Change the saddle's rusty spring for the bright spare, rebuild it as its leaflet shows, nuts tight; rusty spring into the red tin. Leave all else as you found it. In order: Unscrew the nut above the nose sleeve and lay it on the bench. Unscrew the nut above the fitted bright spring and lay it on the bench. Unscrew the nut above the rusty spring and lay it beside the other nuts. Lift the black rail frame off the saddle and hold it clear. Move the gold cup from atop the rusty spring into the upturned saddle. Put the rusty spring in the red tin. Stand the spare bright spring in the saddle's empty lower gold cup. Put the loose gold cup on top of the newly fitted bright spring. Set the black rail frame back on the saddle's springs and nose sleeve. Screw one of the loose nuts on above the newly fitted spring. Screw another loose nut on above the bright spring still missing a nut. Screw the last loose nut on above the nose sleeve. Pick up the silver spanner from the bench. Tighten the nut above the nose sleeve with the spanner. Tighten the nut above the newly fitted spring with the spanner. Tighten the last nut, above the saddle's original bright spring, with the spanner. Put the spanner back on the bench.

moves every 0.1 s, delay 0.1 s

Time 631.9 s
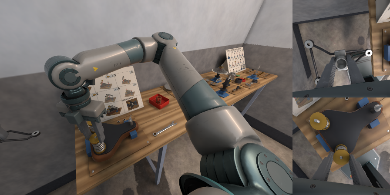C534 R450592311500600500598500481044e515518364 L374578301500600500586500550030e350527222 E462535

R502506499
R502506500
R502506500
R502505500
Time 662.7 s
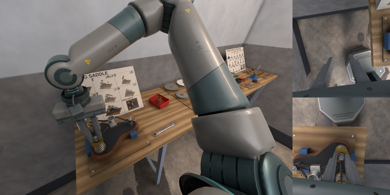C534 R450590311501600500425501434021e518492350 L382578288500600500586500550044e347528213 E462535

R501499500500424501500e498531521
R501500500500424500500
R501500500500425500500
R501500499500425500500e496529516
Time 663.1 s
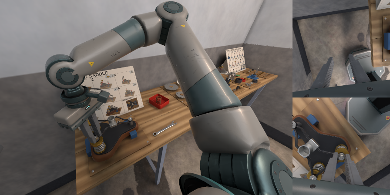C534 R450590311500600500491500400021e518502357 L382578288500600500586500550044e347528213 E462535

R501499500500425500500
R501499499500424500500e496526513
R501499499500424500500
R501500499500424500500e496526511
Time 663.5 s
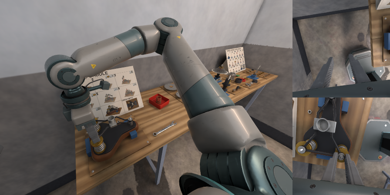C534 R449590311500600500570500429021e517511361 L382578288500600500586500550044e347528213 E462535

R501500500500424500500
R501500500500424500500
R501499500500424500500e495525508
R501499499500425500500
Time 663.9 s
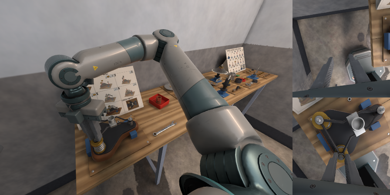C534 R450590311500600500600500508021e515519365 L382578288500600500586500550044e347528213 E462535

R501499499500425500500e495521506
R501500499500424500500
R501500500500424500500
R501500500500424500500e494523505
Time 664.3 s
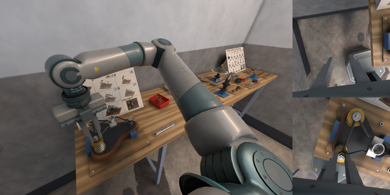C534 R449590311500600499558501582021e514527367 L382578288500600500586500550044e347528213 E462535

R501499500501427500500
R502499499501446500500
hold
R501499499500489500500
